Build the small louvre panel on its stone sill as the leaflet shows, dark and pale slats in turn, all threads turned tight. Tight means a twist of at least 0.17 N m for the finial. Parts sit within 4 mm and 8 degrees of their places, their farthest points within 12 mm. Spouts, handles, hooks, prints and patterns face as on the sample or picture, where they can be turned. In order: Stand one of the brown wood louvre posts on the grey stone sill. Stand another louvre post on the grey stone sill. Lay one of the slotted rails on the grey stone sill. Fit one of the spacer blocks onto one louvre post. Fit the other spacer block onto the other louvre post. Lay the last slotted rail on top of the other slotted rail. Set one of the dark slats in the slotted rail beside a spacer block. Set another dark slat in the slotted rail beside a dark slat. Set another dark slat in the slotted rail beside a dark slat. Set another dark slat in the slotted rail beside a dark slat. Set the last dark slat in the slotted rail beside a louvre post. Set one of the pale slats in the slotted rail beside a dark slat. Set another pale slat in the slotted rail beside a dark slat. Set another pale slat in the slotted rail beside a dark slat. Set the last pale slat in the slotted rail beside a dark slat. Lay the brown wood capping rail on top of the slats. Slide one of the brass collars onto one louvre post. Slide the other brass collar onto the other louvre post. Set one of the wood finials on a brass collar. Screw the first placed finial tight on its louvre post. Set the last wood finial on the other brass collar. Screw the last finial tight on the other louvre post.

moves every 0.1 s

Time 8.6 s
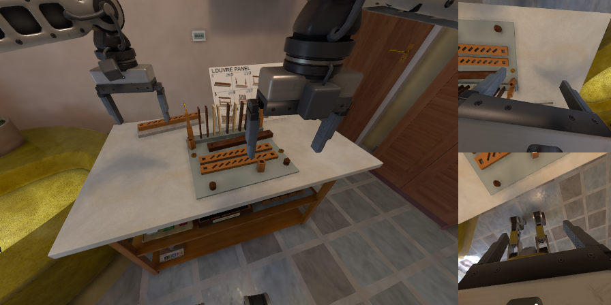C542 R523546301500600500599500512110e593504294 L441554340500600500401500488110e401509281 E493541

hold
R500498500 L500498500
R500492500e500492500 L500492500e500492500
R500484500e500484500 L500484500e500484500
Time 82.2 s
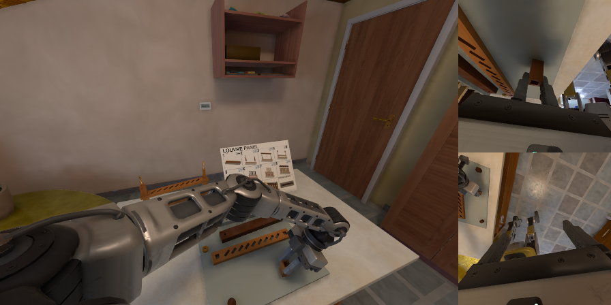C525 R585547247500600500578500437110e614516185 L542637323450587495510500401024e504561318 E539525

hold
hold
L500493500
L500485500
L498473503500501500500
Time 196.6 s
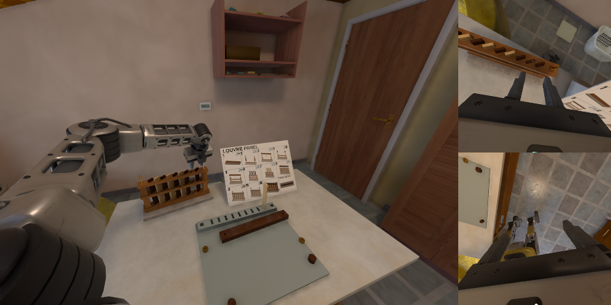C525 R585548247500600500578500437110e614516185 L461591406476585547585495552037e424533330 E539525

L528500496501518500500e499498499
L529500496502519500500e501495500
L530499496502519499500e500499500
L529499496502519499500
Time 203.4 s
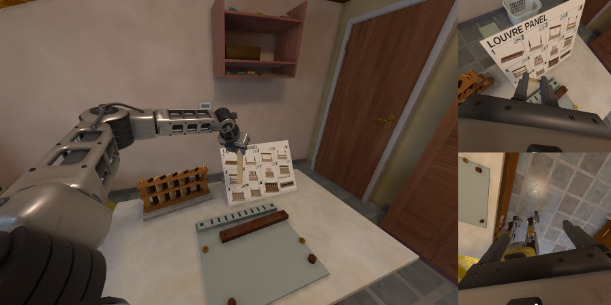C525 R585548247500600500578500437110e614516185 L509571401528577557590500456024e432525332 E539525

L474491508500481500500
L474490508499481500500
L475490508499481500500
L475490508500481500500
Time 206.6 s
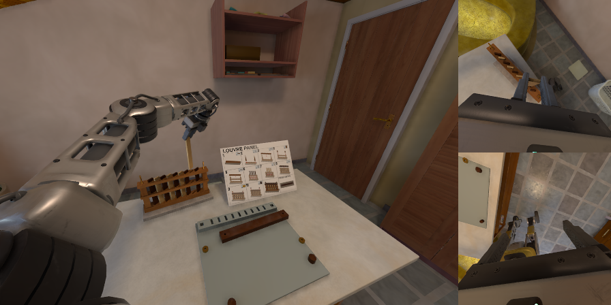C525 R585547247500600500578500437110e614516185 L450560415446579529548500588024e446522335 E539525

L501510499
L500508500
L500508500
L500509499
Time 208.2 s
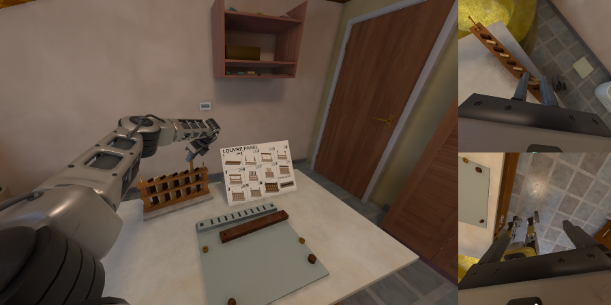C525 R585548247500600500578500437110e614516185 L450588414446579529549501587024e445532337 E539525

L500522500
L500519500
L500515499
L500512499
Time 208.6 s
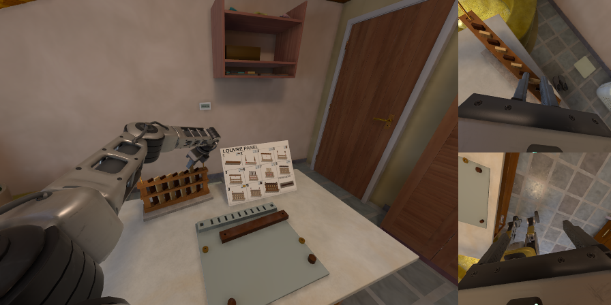C525 R585548247500600500578500437110e614516185 L450597414446579529549501587024e446536337 E539525

L500513499
L500513500
L500511500500500500500
L500507499
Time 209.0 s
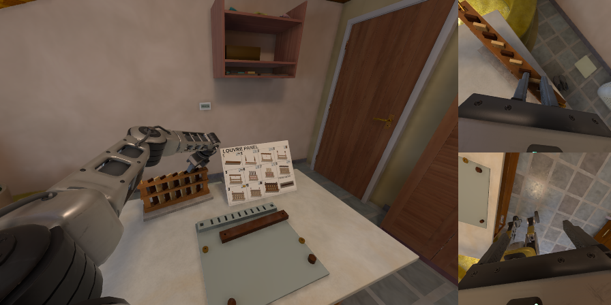C525 R585548247500600500578500437110e614516185 L450602414446579529549501587024e446538337 E539525

hold
hold
hold
L500501500500500500510
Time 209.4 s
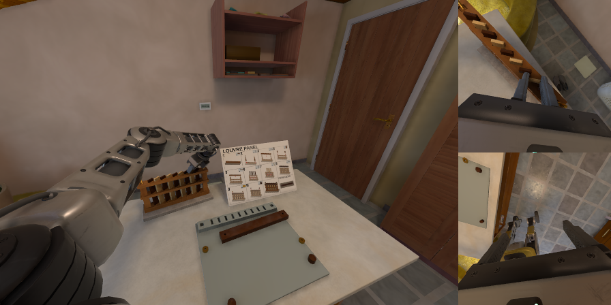C525 R585548247500600500578500437110e614516185 L450602414446579530549501587024e446538338 E539525

L500501500500500500508
hold
hold
L500499500
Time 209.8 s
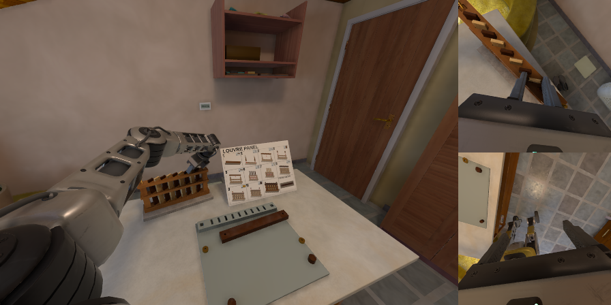C525 R585548247500600500578500437110e614516185 L450603414446579530549501587032e446538338 E539525

L500495500
L500489500
L500483500
L502480499499502500500
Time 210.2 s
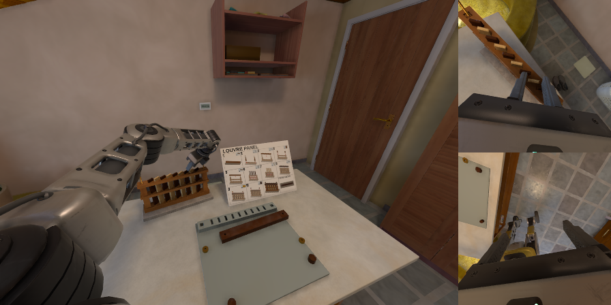C525 R585548247500600500578500437110e614516185 L450597414446579530549501587032e445536337 E539525

L506478497498505500500
L511482494497509500500
L517489491497514500500
L520497489496516500500
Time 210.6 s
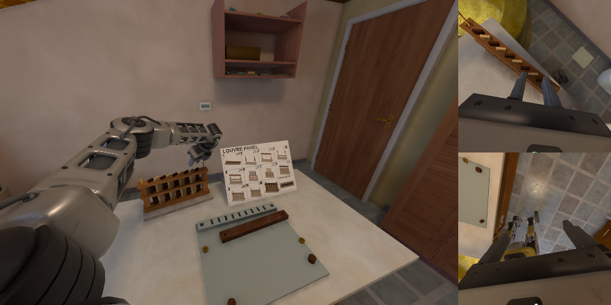C525 R585548247500600500578500437110e614516185 L456591411451580535562504578032e441532336 E539525

L522501489495518500500
L522504489495518500519e493495498
L523506488495518500500
L522508488495518501500
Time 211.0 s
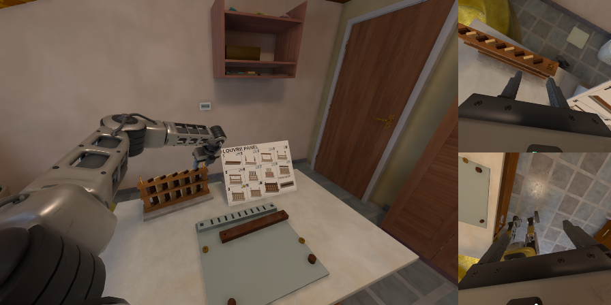C525 R585548247500600500578500437110e614516185 L464593407460582540579509561051e437530335 E539525

L522509488495518500500
L523509488495518500500
L523510487495518500500
L523510487495518500500
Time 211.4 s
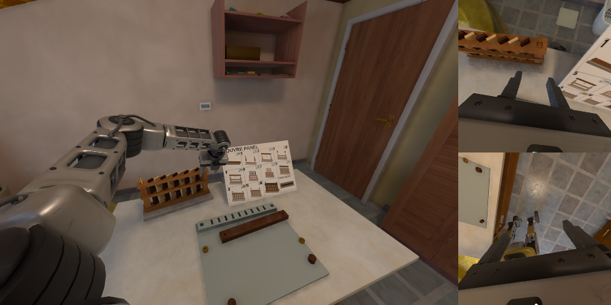C525 R585548247500600500578500437110e614516185 L475597401472586543593513534051e435531335 E539525

L522511487495518500500
L522511488495518500500
L522511487495518501500
L523510487495518501500
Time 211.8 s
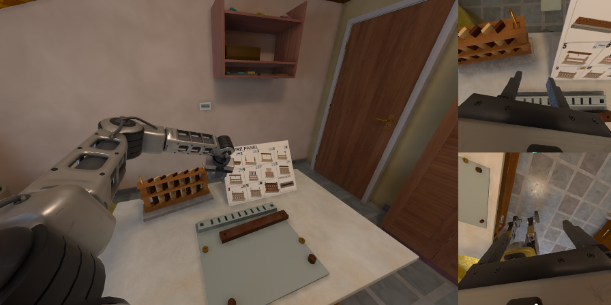C525 R585548247500600500578500437110e614516185 L484601396482588543598516510051e435532335 E539525

L523510487495517500500e505498501
L523511487495517500500
L522510487495518500500
L522510486494518500500
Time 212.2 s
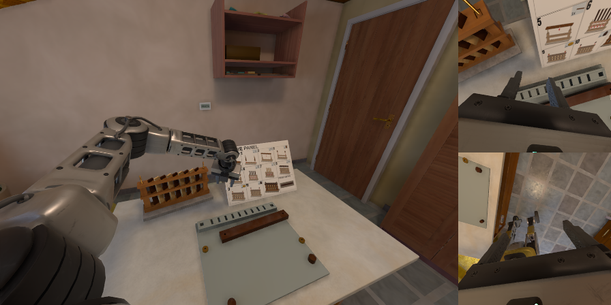C525 R585547247500600500578500437110e613516185 L494606390494592539597516480051e438532335 E539525

L522510486495518500500
L523511486495518500500
L522511486495518500500
L522510486495518500500
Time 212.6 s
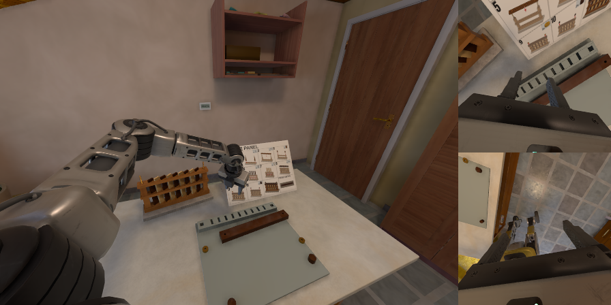C525 R585547247500600500578500437110e613516185 L504610384503594533587513453051e441533336 E539525

L522510485495518500500
L522511486495518500500
L521512486495518501500
L522513485495518500500
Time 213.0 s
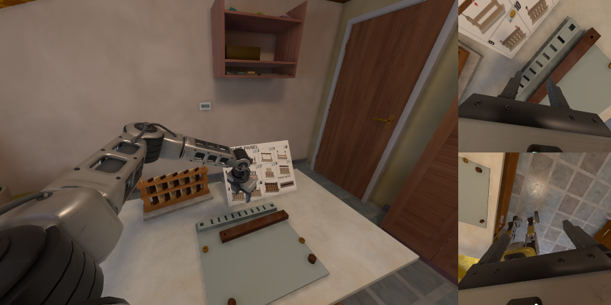C525 R585547247500600500578500437110e614516185 L512614378509596525574510433051e446536337 E539525

L522514485495518500500
L521516486495518500500
L521518485495518500500e519508501
L520521486495517500500
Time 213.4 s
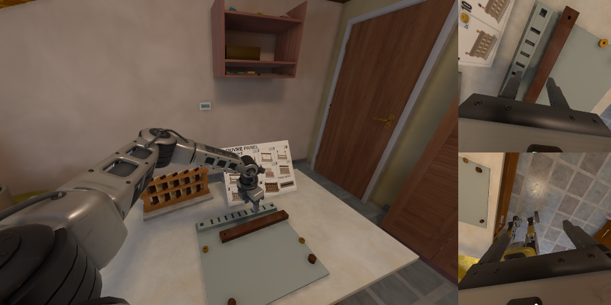C525 R585547247500600500578500437110e614516185 L523622371515598513551504414051e452539338 E539525

L518525487496515500500
L513526490497511500500
L507520495498506500500
L503512498499503500500
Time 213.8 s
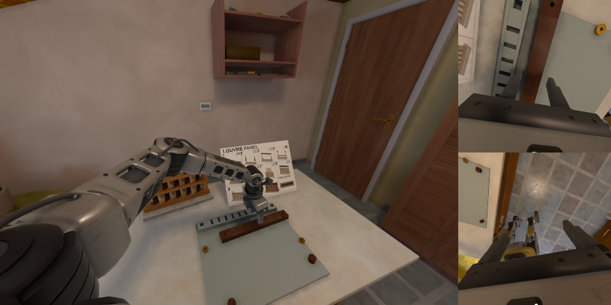C525 R585548247500600500578500437110e614516185 L527632368516599507538500408051e459545338 E539525

L501505500
hold
hold
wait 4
L500504500
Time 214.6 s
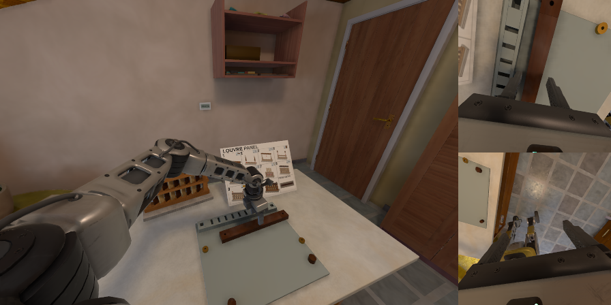C525 R585548247500600500578500437110e614516185 L528633368516598507538500407051e460546338 E539525

L500509500
L500516499
L500520499
L500519500
